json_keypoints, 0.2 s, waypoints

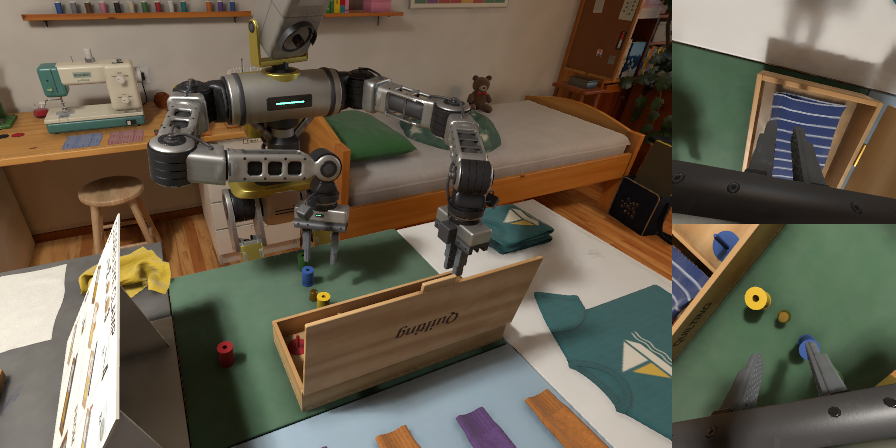R 421 -37 89, 16 -10 -98, -55 -84 -1, 48. L 582 200 111, 0 0 -100, 100 1 0, 17. Base. Camera 1121 -311 648, -77 34 -53, 39 92 3
{"right": {"points": [401.9, -25.4, 206.4, 440.1, -8.6, 88.8, 402.8, -65.7, 88.4]}, "left": {"points": [582.1, 199.2, 231.3, 600.9, 199.7, 111.3, 563.5, 199.5, 111.3]}, "base": [0.0, 0.0, 0.000]}

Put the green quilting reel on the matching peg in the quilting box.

{"right": {"points": [341.9, -32.2, 195.7, 388.3, -10.7, 81.9, 367.8, -75.7, 81.7]}, "left": {"points": [581.4, 199.1, 230.7, 600.4, 199.6, 110.7, 562.9, 199.4, 110.6]}}
